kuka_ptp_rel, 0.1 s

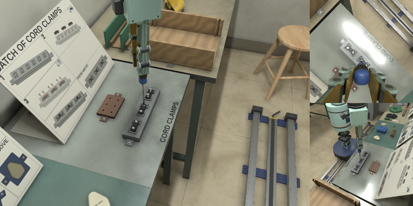R joints 45 42 90 0 49 98, 629 -599 210, -1 0 -100, -61 79 0, 32. Torso joints 145. Camera 394 28 726, 21 -67 -71, -96 -29 0

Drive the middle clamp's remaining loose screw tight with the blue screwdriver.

PTP_REL {A1 0.08, A2 0.03, A3 -0.06, A4 0.08, A5 0.05, A6 8.85}
GRIP(0.0)
